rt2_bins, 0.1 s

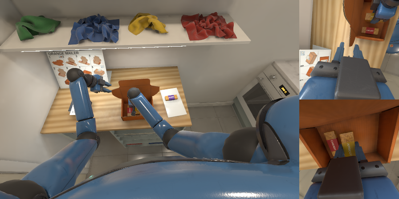R 527 -12 63, 13 -2 -99, -12 -99 0, 36. L 617 146 225, 22 -46 -86, -95 11 -31, 32. Base. Camera 97 -14 854, 51 -11 -85, -21 -98 0

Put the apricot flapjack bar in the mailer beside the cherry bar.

0 128 128 120 128 128 128 166 128 128 128 128 128 128 168 128 128 128
